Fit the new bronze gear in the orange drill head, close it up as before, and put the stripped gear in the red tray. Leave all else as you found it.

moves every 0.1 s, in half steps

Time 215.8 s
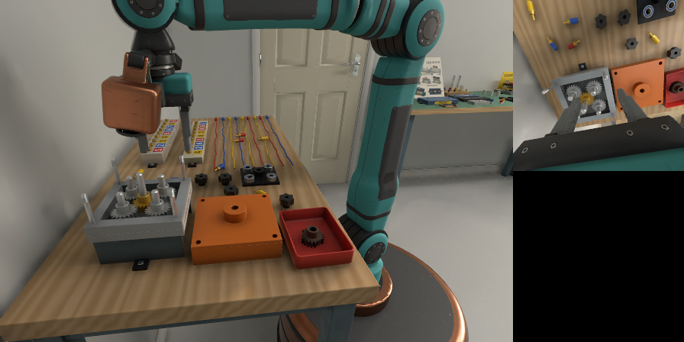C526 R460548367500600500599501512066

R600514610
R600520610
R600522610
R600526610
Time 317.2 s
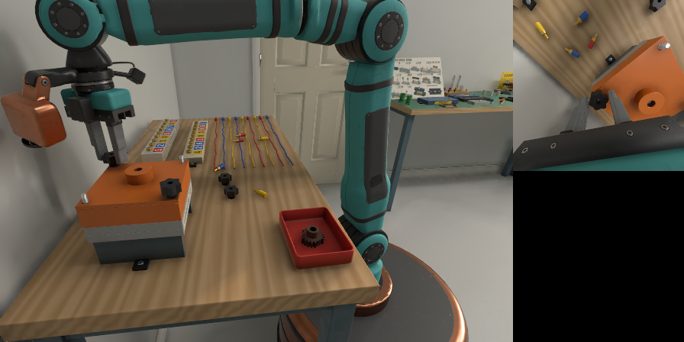C526 R431554368500600500595500470040

R503496502500368500500
R502496501499352502500
R502496501500346500500
R502496501500346500500
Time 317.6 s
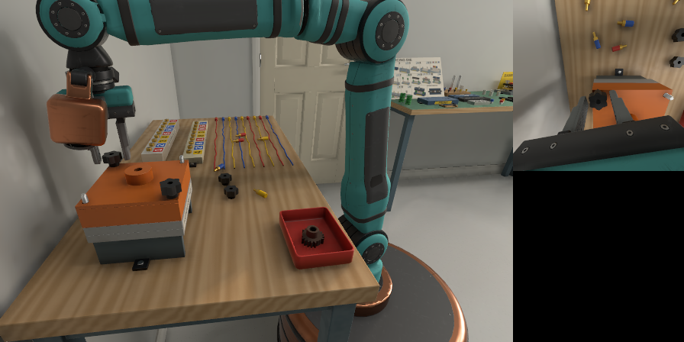C526 R431554368500600500594500534040

R502498501500344500500
R502498501500344500500
R501498503500344500500
R501496503500352500500
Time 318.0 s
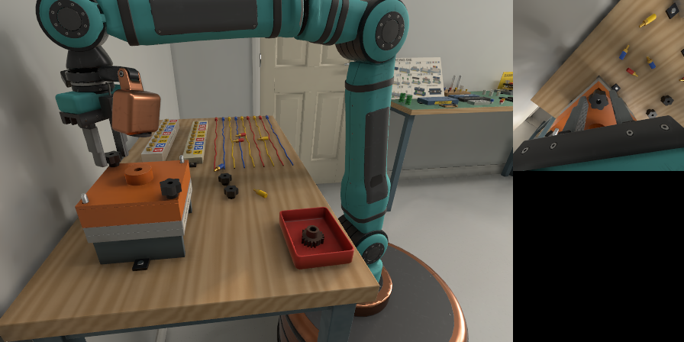C526 R431554368500600500530500596040

R501496503500390500500
hold
R503496502500472500500
hold
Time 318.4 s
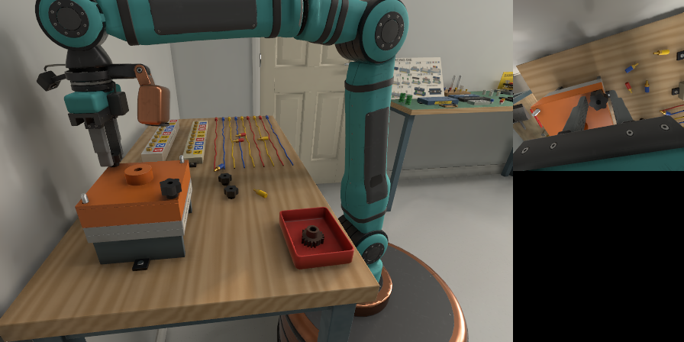C526 R431554368500600500492500600040

hold
hold
R502498501500546500460
R502498501500592500500
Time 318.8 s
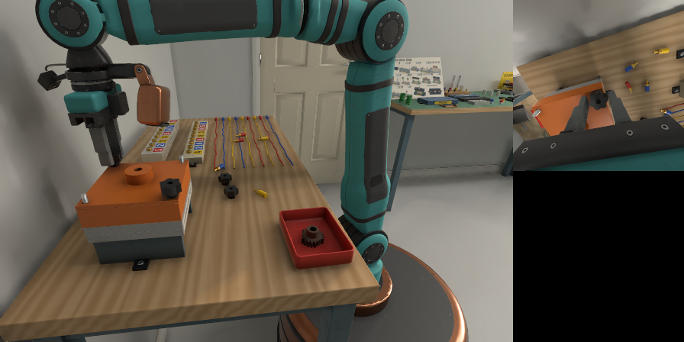C526 R431554368500600500500500600030

R502498501500632500500
R502498501500648500500
R502498501500652500500
R502498501500654500500
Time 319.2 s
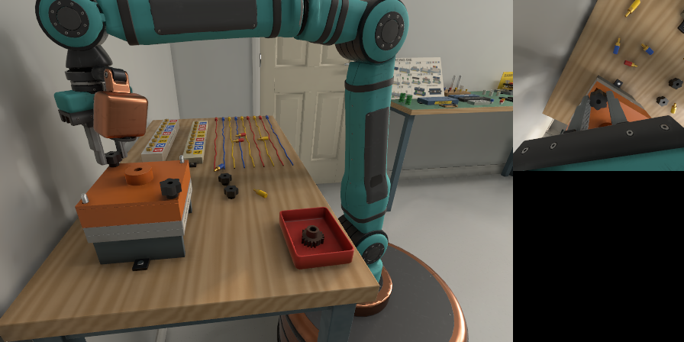C526 R431554368500600500561500579030

R502500501500656500500
R502500501500656500500
R502500501500656500500
R502500501500648500500
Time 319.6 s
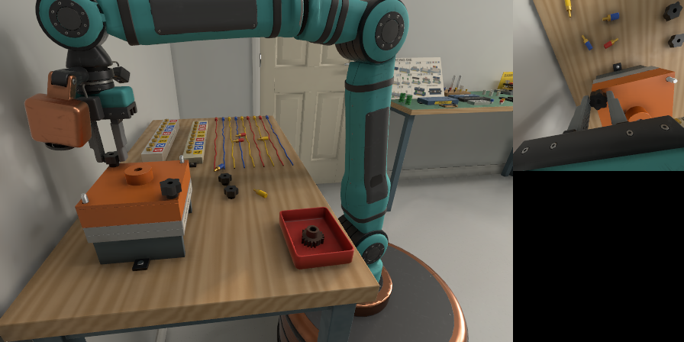C526 R431554368500600500600500500030

R502500501500610500500
R502500501500566500500
hold
hold
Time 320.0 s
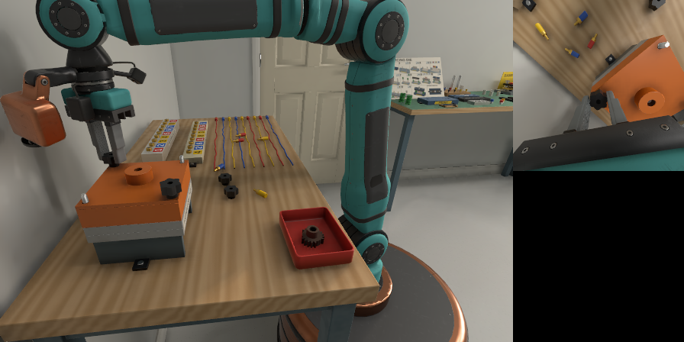C526 R431554368500600500593500462030

hold
hold
R502498501
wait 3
R502498501500456500510
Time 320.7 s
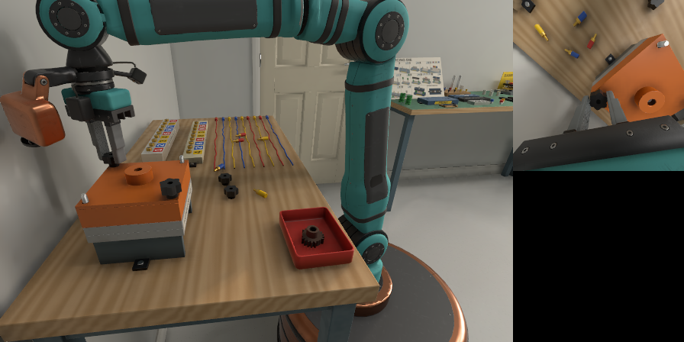C526 R431554368500600500592500462030

R502498501500412500500
R502498501500372500500
R503498502500356500500
R503498502500350500500
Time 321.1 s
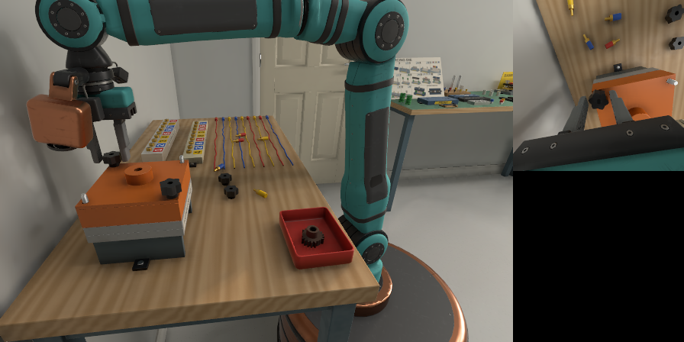C526 R431554368500600500597500523040

R503498502500348500500
R503496502500346500500
R502496501500350500500
R502496501500386500500
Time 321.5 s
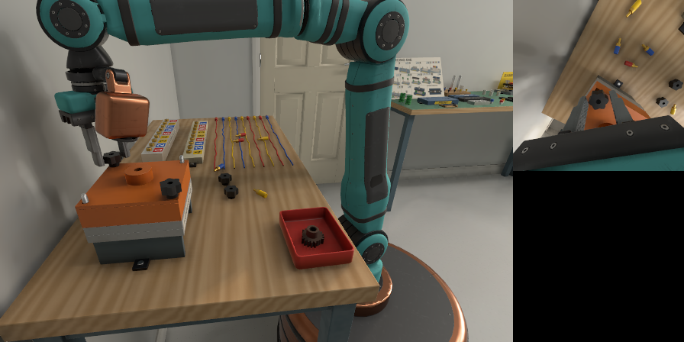C526 R431554368500600500552500585040

R502498501500430500500
hold
hold
hold
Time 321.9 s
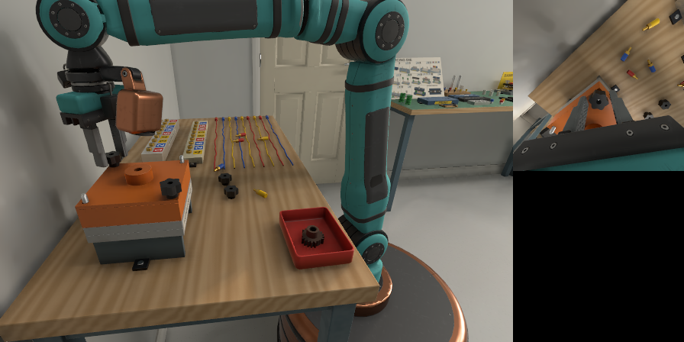C526 R431554368500600500533500594040

hold
R501496503500546500460
R501496503500590500500
R501496503500630500500
R502496501500648500500
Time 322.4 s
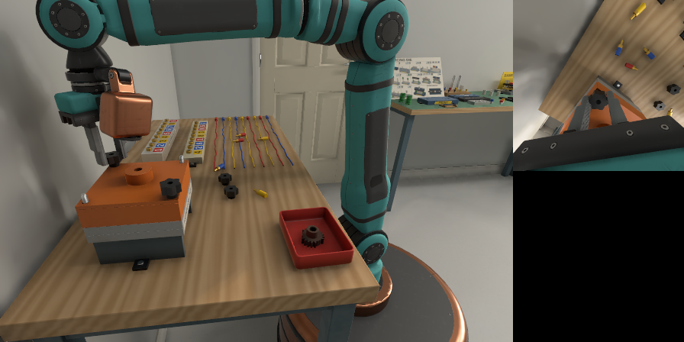C526 R431554368500600500562500579030

R502496501500654500500
R502496501500656500500
R502496501500656500500
R501496503500648500500
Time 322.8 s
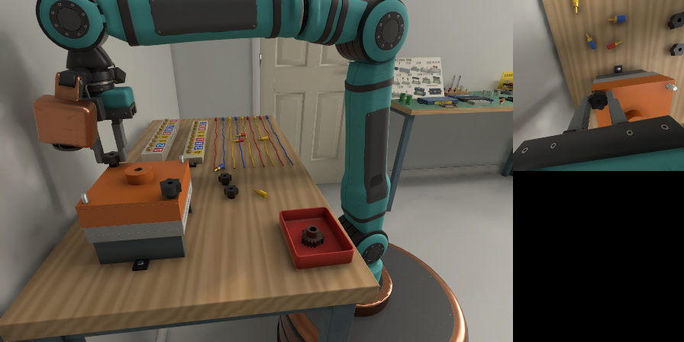C526 R431554368500600500598500520030

R501496503500610500500
hold
R502496501500528500500
hold
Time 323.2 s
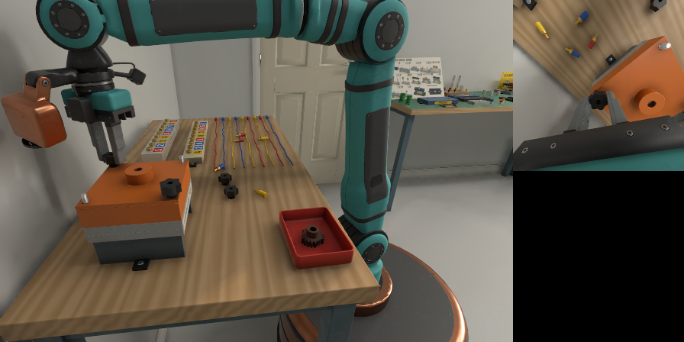C526 R431554368500600500593500463030

hold
hold
R501496503500466500510
R501496503500430500500
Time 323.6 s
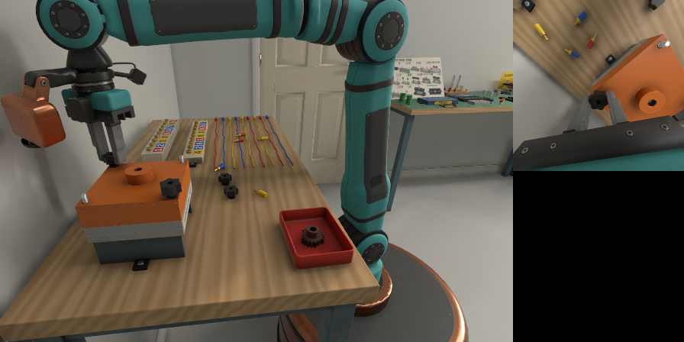C526 R431554368500600500593500464039

R502496504500400500500
R503496502500388500500
R503496502500384500500
R503496502500390500500
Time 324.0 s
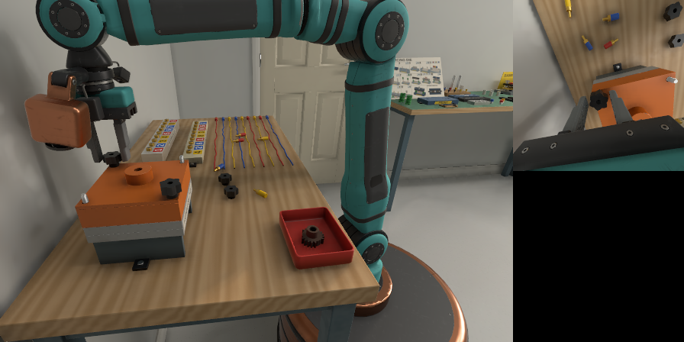C526 R431554368500600500600500510040

R502498501500418500500
hold
hold
hold
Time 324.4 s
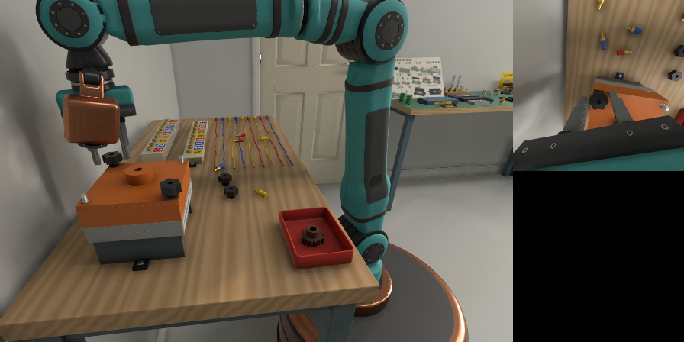C526 R431554368500600500586500550040

R503496502500498500500
hold
hold
R502498501500500500460
R502498501
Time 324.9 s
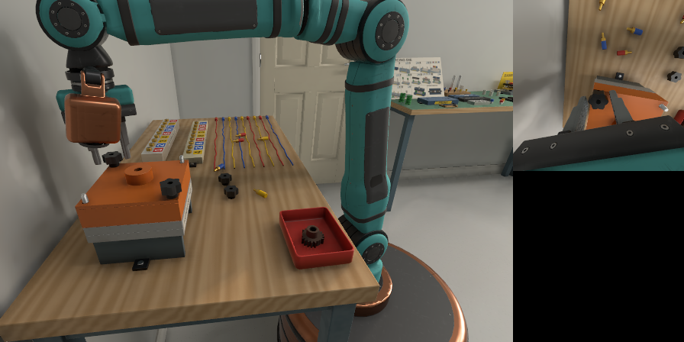C526 R431554368500600500586500551039

hold
hold
R503498502500504500500
R503498502500530500500
